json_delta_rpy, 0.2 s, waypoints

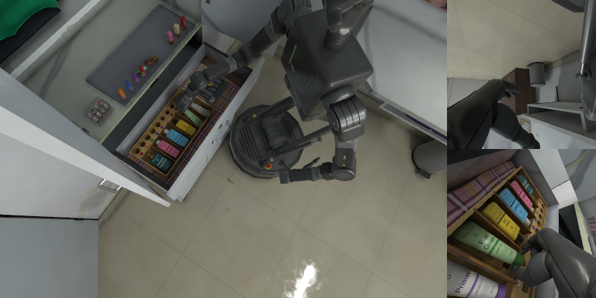R 521 -193 609, 11 -26 -96, 82 57 -6, 11, tips 15 29 124, 15 66 125, 7 45 63, -10 43 56, -22 42 51. L -105 310 556, -92 -21 34, 40 -45 80, 96, tips 15 12 123, 21 -106 124, 4 -106 125, -13 -107 122, -28 -104 102. Base. Camera 583 412 1815, -16 -26 -95, -95 31 7

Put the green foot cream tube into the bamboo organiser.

{"right": {"position": {"x": 3.7, "y": -3.7, "z": -11.5}, "rotation": {"roll": 4.3, "pitch": 3.1, "yaw": 0.1}, "grip": 0.00, "thumb": {"thumb_x": 1.3, "thumb_y": 10.4, "thumb_z": -2.1}, "index": {"index_x": 0.7, "index_y": -10.0, "index_z": -2.5}, "middle": {"middle_x": 0.0, "middle_y": 0.1, "middle_z": 0.0}, "ring": {"ring_x": -0.1, "ring_y": 0.3, "ring_z": -0.3}, "little": {"little_x": 0.7, "little_y": -0.8, "little_z": 0.6}}, "left": {"position": {"x": -0.1, "y": 0.0, "z": 0.0}}}
